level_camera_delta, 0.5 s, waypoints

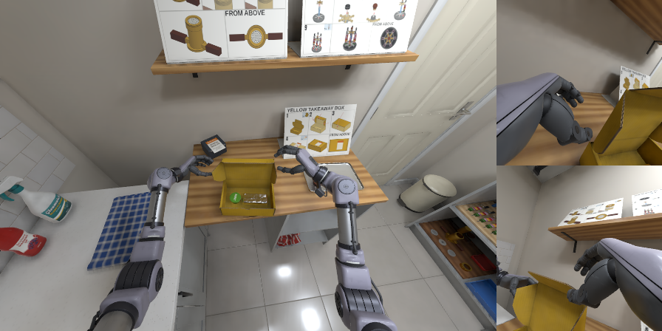R 120 476 420, -82 46 33, -20 -78 60, 36, tips 15 21 124, 23 72 126, 5 72 125, -13 73 122, -34 73 109. L -180 601 492, 84 52 15, 7 17 -98, 50, tips 15 -14 124, 23 -79 125, 5 -80 125, -14 -79 122, -35 -80 110. Base. Head 0 50. Camera 766, 0 77 64, 100 0 0

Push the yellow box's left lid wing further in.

R467518514494503502491t500506500i499494500m500495500r500494500l501495500 L500500500500500500501t500500500i500500500m500500500r500500500l500500500 B500500500
